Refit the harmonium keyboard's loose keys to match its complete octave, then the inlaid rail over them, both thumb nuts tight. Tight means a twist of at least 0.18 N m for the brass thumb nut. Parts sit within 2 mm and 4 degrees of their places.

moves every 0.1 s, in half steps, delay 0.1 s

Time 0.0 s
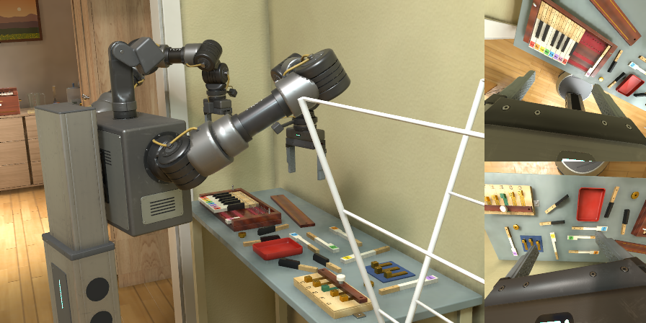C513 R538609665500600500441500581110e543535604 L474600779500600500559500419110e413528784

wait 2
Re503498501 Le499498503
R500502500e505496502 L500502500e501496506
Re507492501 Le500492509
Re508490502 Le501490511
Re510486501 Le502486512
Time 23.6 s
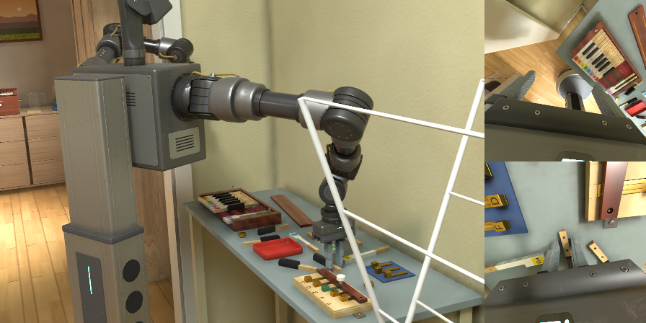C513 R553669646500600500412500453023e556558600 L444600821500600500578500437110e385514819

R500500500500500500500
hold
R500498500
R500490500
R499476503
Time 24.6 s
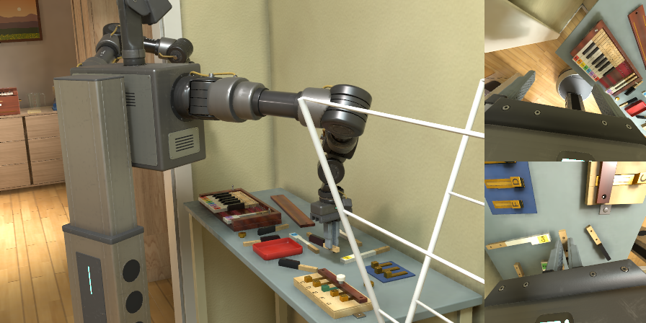C513 R552654656500600501419500441011e557555603 L444600820500600500578500437110e385514819

R488480613498452501500
R482496615500452500500
R478500616500452500500
R473500619502452499500e534500642
R471500620500452500500
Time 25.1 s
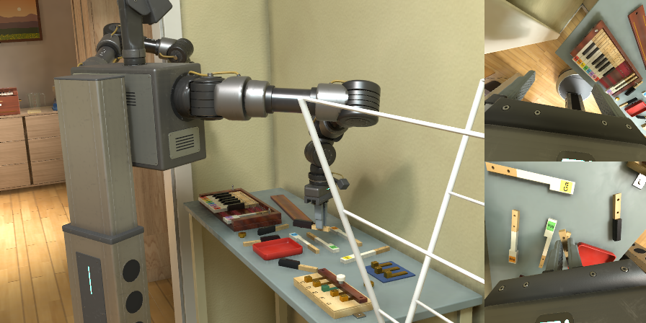C513 R548651683500600500448499414011e569555633 L444600820500600500578500437110e385514819

R468498623500452500500
R462500625500452500500
R455500628501452502500
R451500629503452501500
R442498634502452499500e469498648
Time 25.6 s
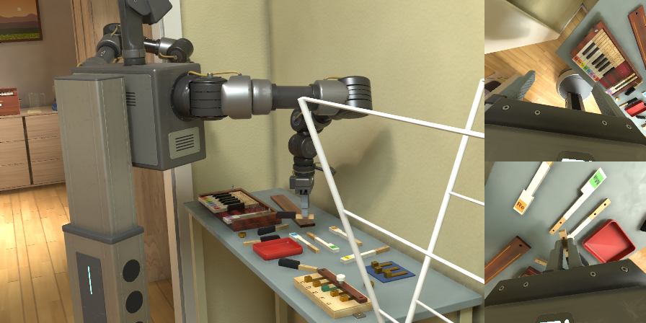C513 R538651713499600499486499401011e569556668 L444600821500600500578500437110e385514819

R433498634502454499500e454496654
R422498638500454500500
R415500635500454500500
R414502624500458500500
R418508608503464501500
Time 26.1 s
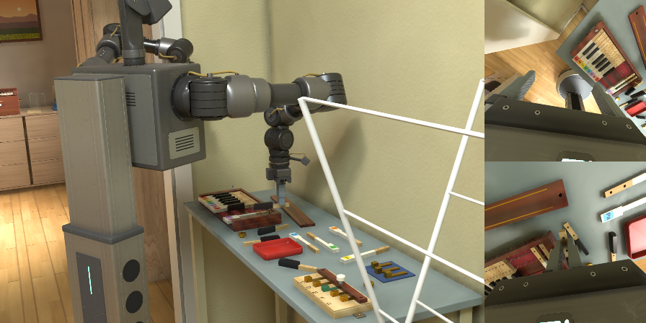C513 R519652745500600499524499403011e554557704 L444600821500600500578500437110e385514819

R440522573503474501500
R464532541502484499500
R485532518
R496522505
R502512499
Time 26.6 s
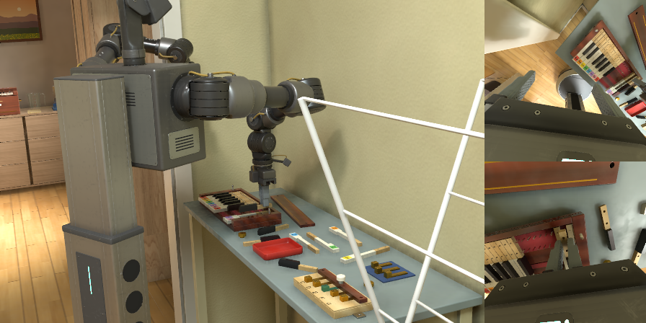C513 R510657756500600500537499407011e545561715 L444600821500600500578500437110e385514819

hold
R500500500
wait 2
R500500500
R500504500
R500506500
R500510500
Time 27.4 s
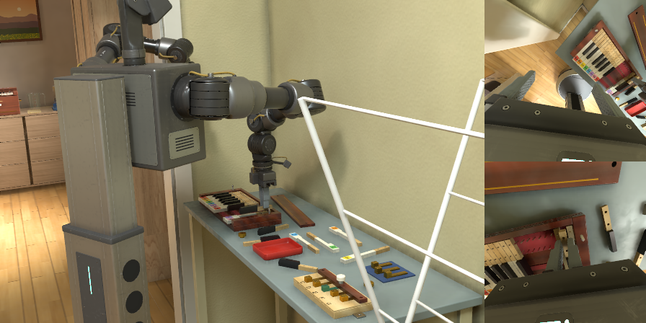C513 R511658756500600500537500407011e545562715 L444600821500600500578500437110e385514819

R500510500
R500510500
R500508500501500502500
R500508500
R502510499
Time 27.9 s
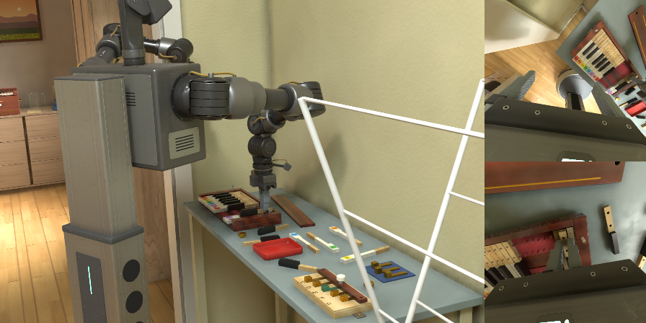C513 R511661756500600500536500407011e545564714 L444600821500600500578500437110e385514819

R501510497
R499508498
R500504500
hold
R500500500
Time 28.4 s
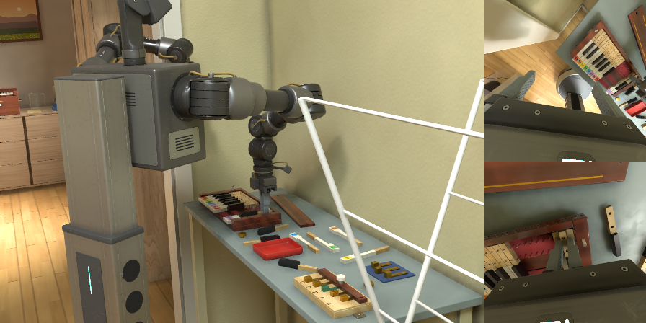C513 R511663756500600500536500407011e545565714 L444600821500600500578500437110e385514819

hold
R499500498500500500515
R500500500500500500507
hold
hold
hold
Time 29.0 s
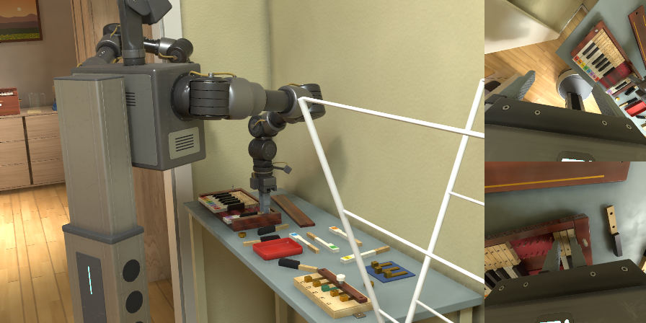C513 R511663756500600500536500407018e544565714 L444600821500600500578500437110e385514819

hold
R500498500
R500488500
R500476500e502474503
R501454497500502500500e505462502
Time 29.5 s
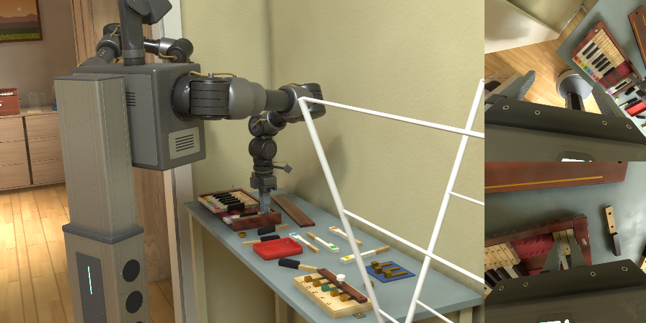C513 R511661756500600500536500407018e545563714 L444600821500600500578500437110e385514819

R504440495500504500500
R518448483500512500500
R536470466500524500512
R561490438498542501500
R585498418498558501500
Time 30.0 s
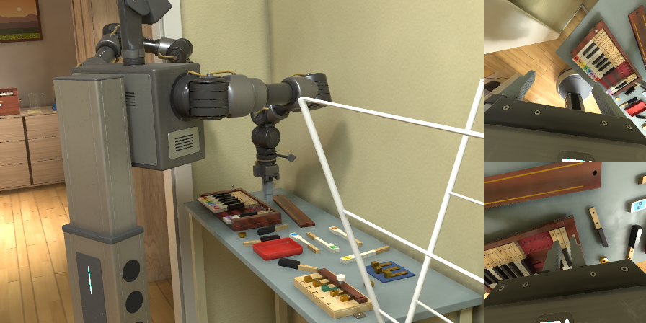C513 R517651750500600500522500402030e552557707 L444600821500600500578500437110e385514819

R601502402498568501500
R609500395500572500500e565498374
R609500393500574500500e557496365
R609500395500574500500e545496364
R607500396500574500500e535498366
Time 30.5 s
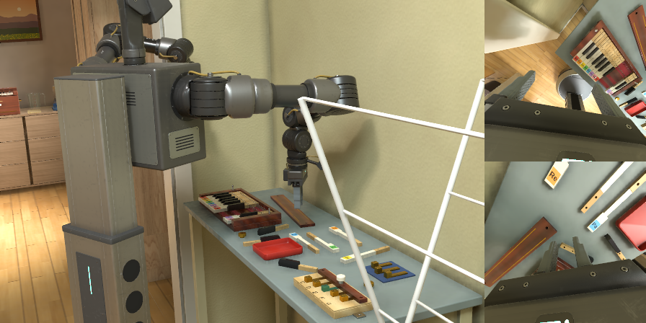C513 R542651726499600500463500407030e567557676 L444600821500600500578500437110e385513819

R609500395499574498500e525492369
R609500395499574498500
R607502396500572500500
R599512403498566501500
R586526417498558501500
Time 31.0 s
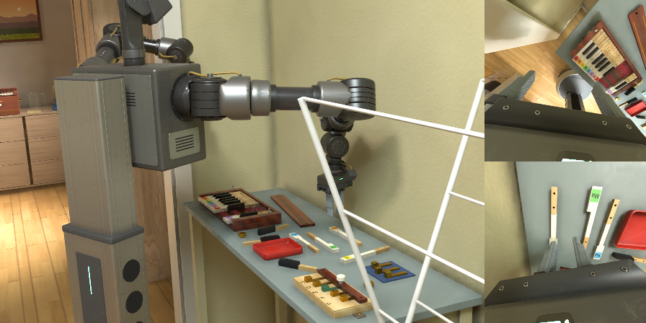C513 R568652701499600500417500445030e570556647 L444600821500600500578500437110e385514819

R558540444499540498500
R534546467499524498500
R514538485499510498500
R505524497
hold
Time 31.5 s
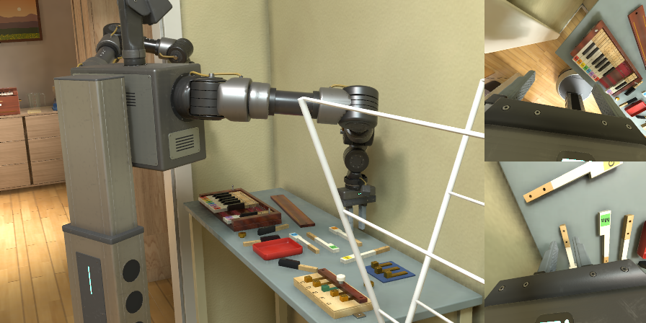C513 R577661693500600500407499463030e570561641 L444600821500600500578500437110e385514819

hold
hold
R499506498500500500493
R500516500
R500530500
R498536501500500500504e499512510
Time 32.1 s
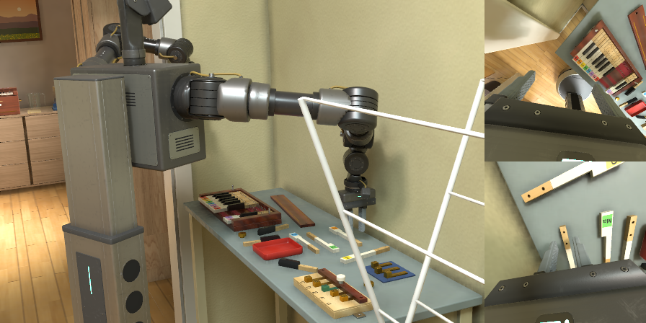C513 R577663693500600500407500462023e570562642 L444600821500600500578500437110e385514819

R498532501e500508512
R500524500e498510505
R500514500e498510501
R500504500502500499477e500502500
R500500500
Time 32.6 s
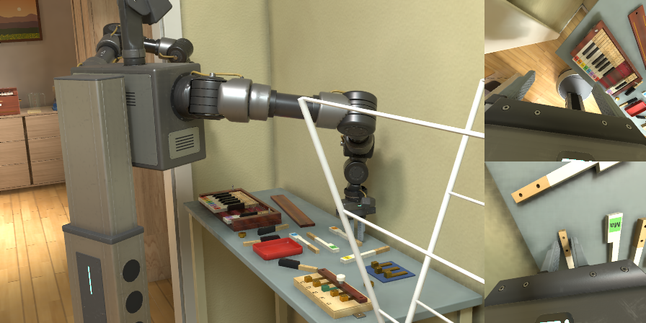C513 R577669693500600500407500462023e569564644 L444600821500600500578500437110e385514819

hold
hold
R500498500
R500490500
R497476504
R487448514500494500500
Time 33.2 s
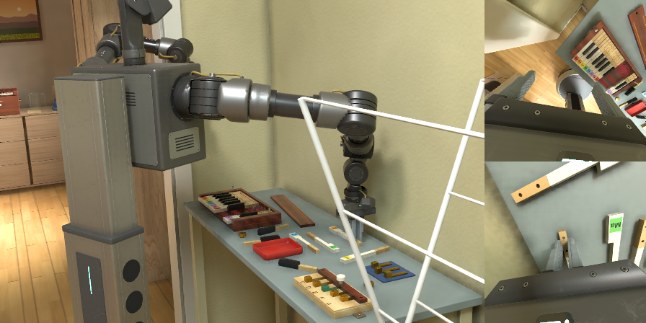C513 R577668693500600500407500462011e569563643 L444600821500600500578500437110e385514819

R474424531500484500500
R450418558498470501500
R430432583498458501500
R413458602498450501500
R406482610500444500500e495488618
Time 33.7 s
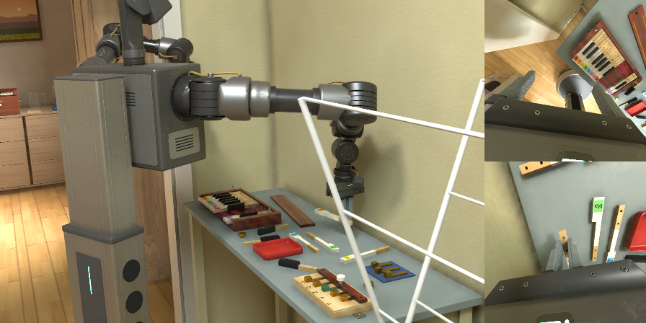C513 R566653705500600500418500443011e570557654 L444600820500600500578500437110e385514819

R403496612500442500500e486496630
R402500615500442500500e476502633
R400498616501442502500e465508634
R400500616501442502500e455506636
R402500615501442502500e445500634
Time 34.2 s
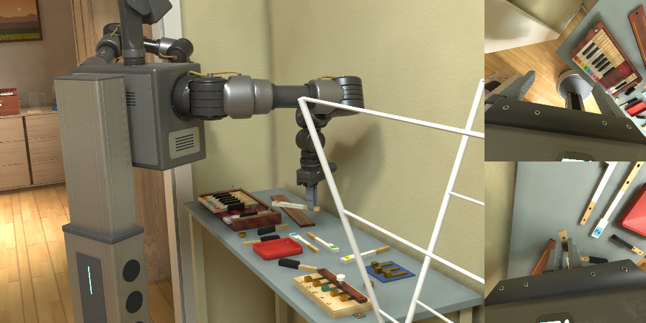C513 R543651732500600500453500412011e564557685 L444600821500600500578500437110e385513819

R402502615500442500500
R402498615500442500500
R402498615502442499500
R401498613503442501500
R404500611503444501500
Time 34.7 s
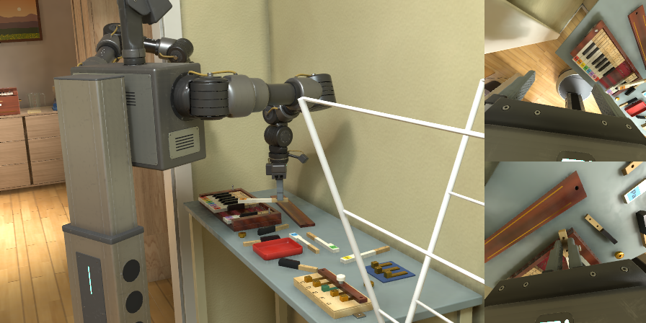C513 R519651760500600499500499400011e545557715 L444600821500600500578500437110e385514819

R413502602500450500500
R426508585500456500500e403496577
R450520558502470499500
R473532534502484499500
R491532512503494501500
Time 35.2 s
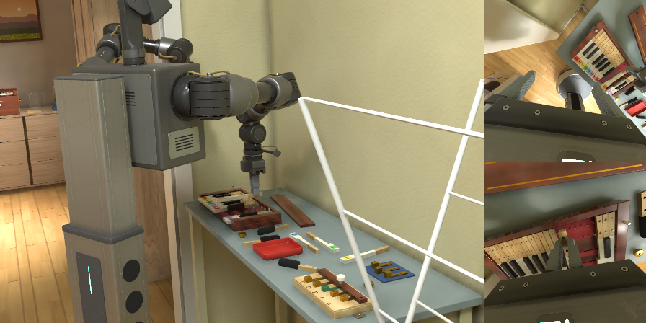C513 R501654780500600499535499406011e525558731 L444600821500600500578500437110e385514819

R499524503
hold
R500504500500500500500
hold
hold
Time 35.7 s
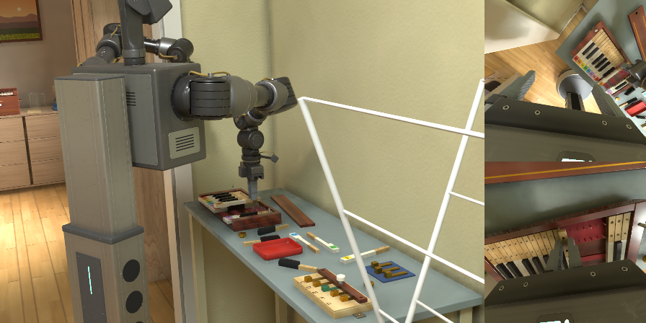C513 R501658781500600500536500407011e524561732 L444600821500600500578500437110e385514819

hold
hold
R501502497
R499506498
R500510500
R500510500
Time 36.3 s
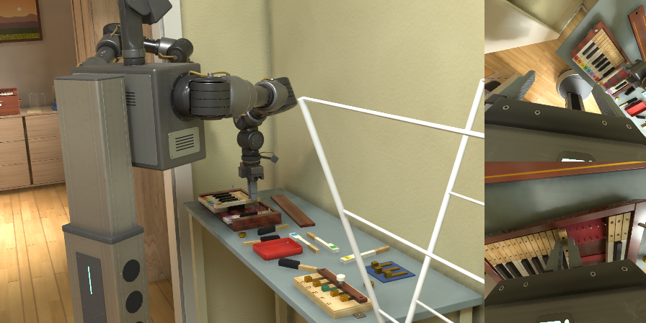C513 R501659781500600500536500407011e524562732 L444600821500600500578500437110e385514819

R500510500
R499510498
R500510500
R500510500
R500508500
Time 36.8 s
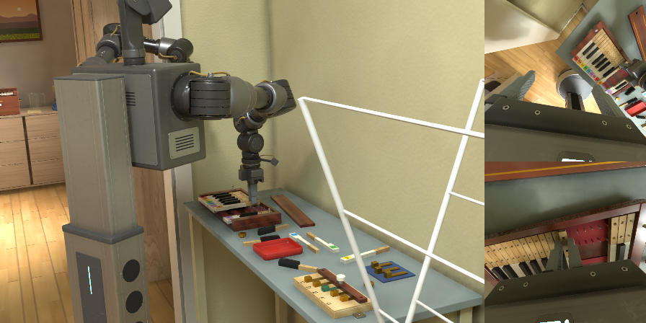C513 R501661781500600500536500407011e523563732 L444600821500600500578500437110e385514819

R500506500
R500504500
hold
hold
hold
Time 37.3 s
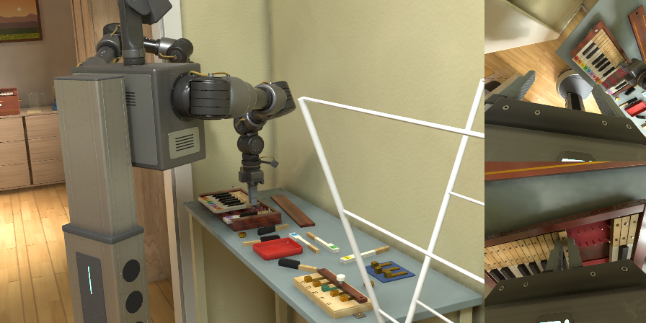C513 R501663781500600500536500407011e523564732 L444600821500600500578500437110e385514819

R500498500500500500514
R500498500500500500507
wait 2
R500496500
R502486499
R502468499
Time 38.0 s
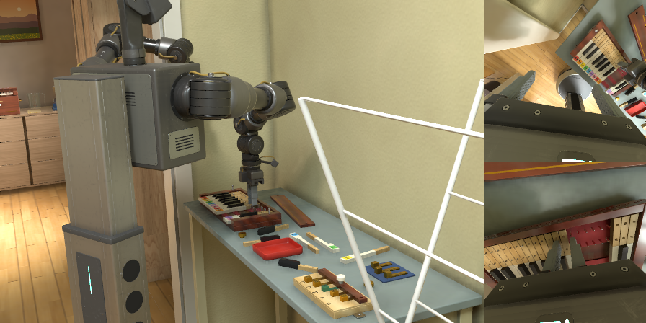C513 R501662781500600500536500407018e523563732 L444600821500600500578500437110e385514819

R502446499499502498500
R506442490499508498500
R517456477500518500500
R538478453500534500512
R560492432500554500500
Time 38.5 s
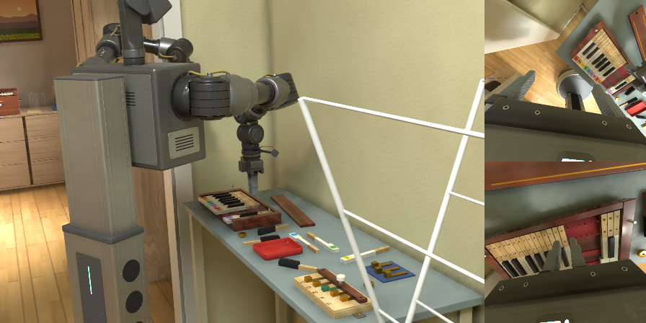C513 R503652778500600500529500404018e530557728 L444600821500600500578500437110e385514819

R580498409498572501500
R590502394498582501500e599506403
R593502388500586500500e593488400
R593500388500590500500e586484392
R593498388500590500500e580492381
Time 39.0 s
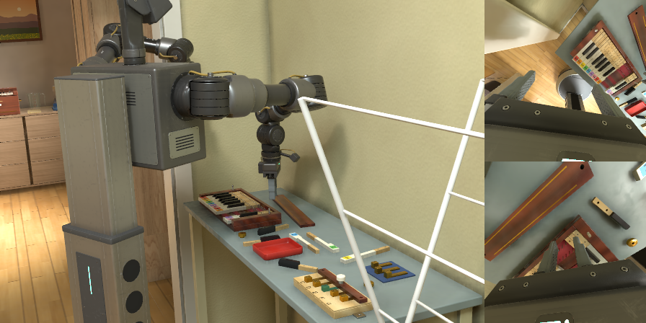C513 R523651756500600500468500405030e553556706 L444600821500600500578500437110e385513819

R595500387498590501500e572504375
R595500387498588501500e561506372
R593500388498588501500e550502373
R595500387500588500500e541500369
R593500388500588500500
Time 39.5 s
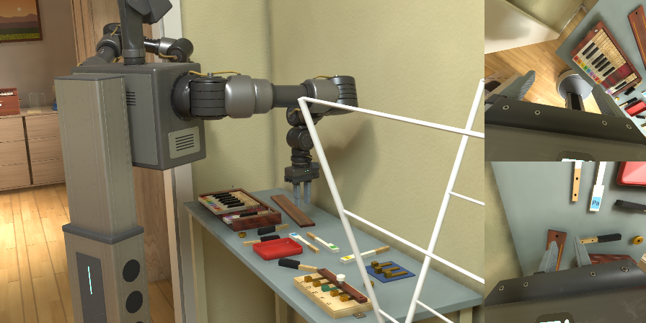C513 R545651729500600500412500452030e567557675 L444600821500600500578500437110e385514819

R594498390500588500500
R593502388498588501500
R593500388498588501500
R592500391499588498500
R591502389499588498500e492492401
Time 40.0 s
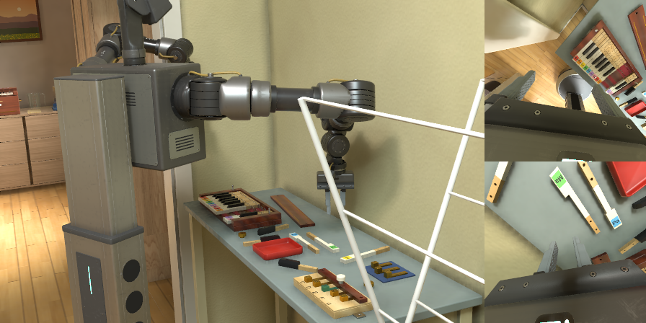C513 R568651702499600500403499524030e570557645 L444600821500600500578500437110e385514819

R592502391499588498500
R588510395500582500500
R579526407500572500500
R559540430500554500500
R537548456499536498500
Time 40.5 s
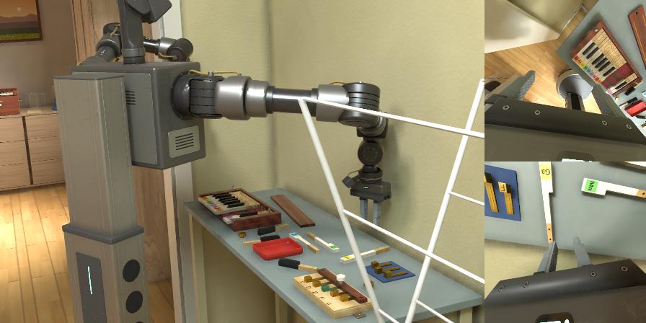C513 R589654678499600500439499579030e568558628 L444600820500600500578500437110e385513819

R518544479499518498500
R506528494
R502514499
hold
R498502501
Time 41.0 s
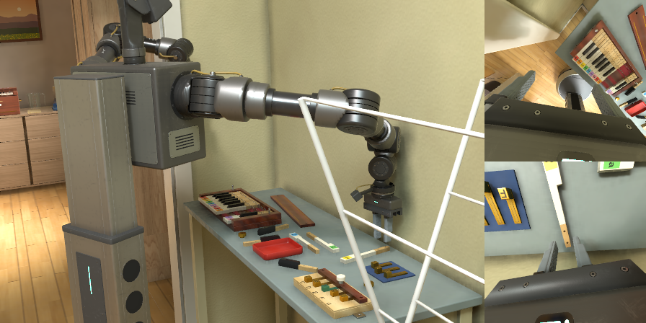C513 R593662674500600500449500586030e567561629 L444600821500600500578500437110e385513819

hold
hold
R500506500500500500493
R500514500
R498528501
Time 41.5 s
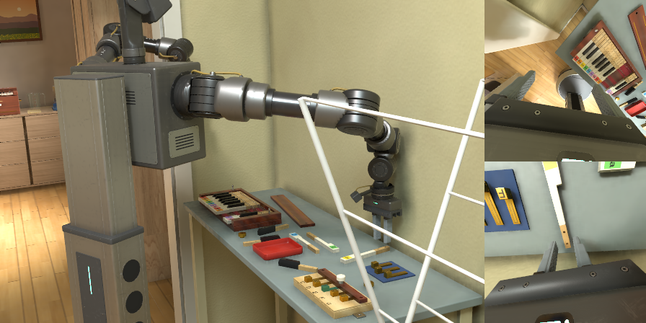C513 R593663674500600500449500586023e567562629 L444600821500600500578500437110e385513819

R498536501
R500534500
R500524500
R500512500
R498504501500500500476
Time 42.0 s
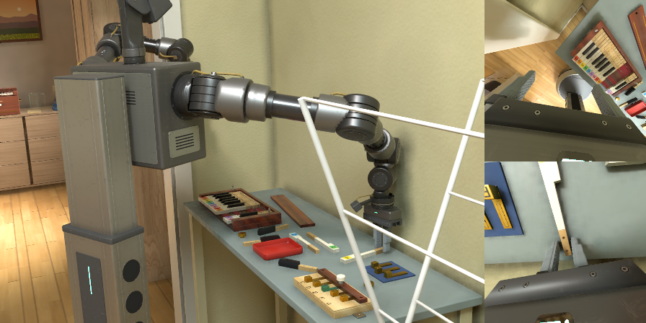C513 R592670674500600500449500586023e567565631 L444600821500600500578500437110e385513819

hold
hold
hold
R499498498
R500490500
R498478501500496500500
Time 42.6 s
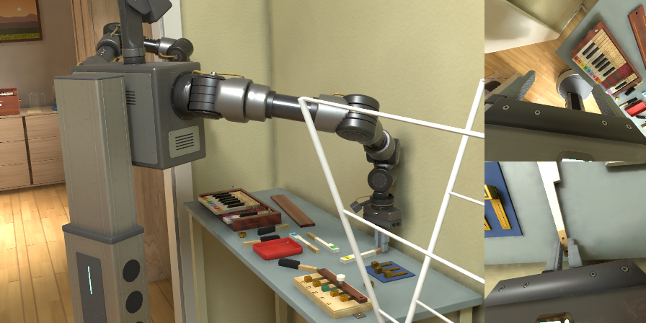C513 R592670674500600500449500586011e567565631 L444600821500600500578500437110e385513819

R493448508500486500500
R486424517500472500500
R474414531500446500500
R461426545500424500500
R451452555501406502500
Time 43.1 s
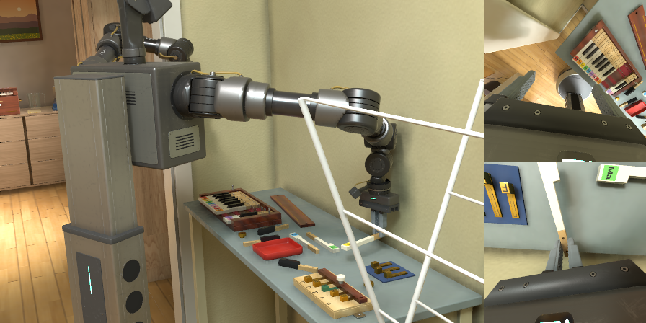C513 R589656678500600500429500570011e568558629 L444600820500600500578500437110e385513819

R448478559499398503500e510486538
R447496560498394501500e510490547
R448500562500394500500e511494556
R445498561500394500500
R445500561500394500500
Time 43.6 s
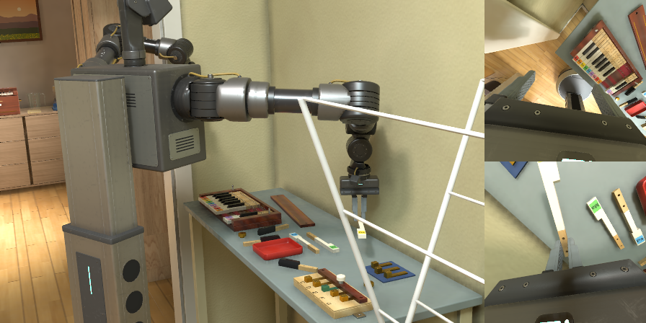C513 R576651693500600500400500492011e570556640 L444600821500600500578500437110e385514819

R447500560500394500500
R446500563501392502500
R446500563501392502500e502494568
R445500561500394500500e499492572
R446498563500392500500e497490575
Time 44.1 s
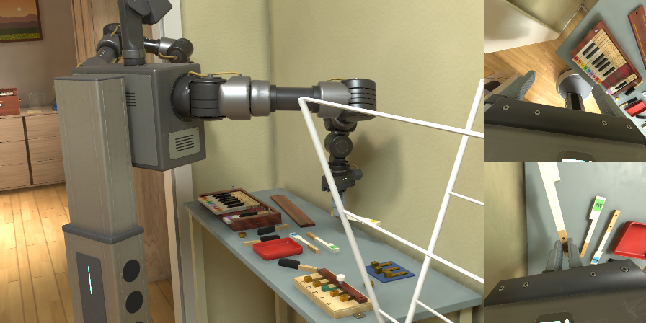C513 R563651707499600500443500418011e570555655 L444600821500600500578500437110e385513819

R447500560500392500500e494494575
R448500562500392500500e490494577
R447500560500394500500e488496576
R448498562503394501500e485492575
R447498560501394502500
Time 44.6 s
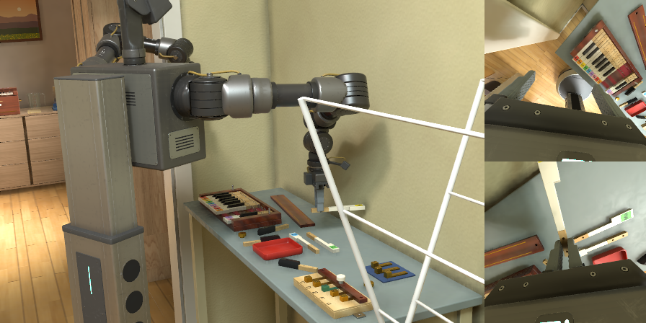C513 R550651722500600499529499404011e568554673 L444600821500600500578500437110e385514819

R445498561500394500500
R445500561500392500500
R446500563502394499500
R448498562503392501500
R447500560500394500500e464486578
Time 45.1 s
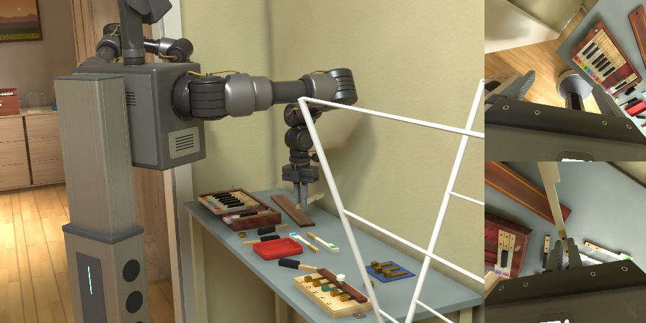C513 R537651737500600500593500463011e561552692 L444600821500600500578500437110e385514819

R447500560500394500500e461482577
R444500564500392500500e455482578
R446498563500392500500
R448498562501392502500
R447498560501392502500
